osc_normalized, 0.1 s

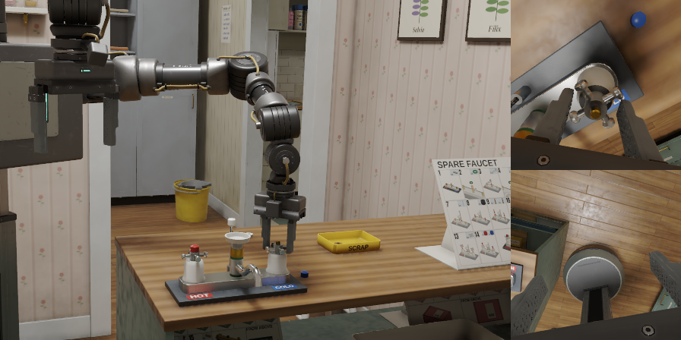R 599 -157 398, 0 0 -100, 0 -100 0, 110. L 547 415 97, 0 0 -100, 96 28 0, 48. Base. Camera 1433 -717 550, -64 75 -19, 76 65 4

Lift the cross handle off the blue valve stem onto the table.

[0.000, 0.000, 0.000, 0.000, 0.000, 0.000, -1.00, 0.000, 0.000, 0.000, 0.000, 0.000, 0.000, 0.55, 0.000, 0.000, 0.000]
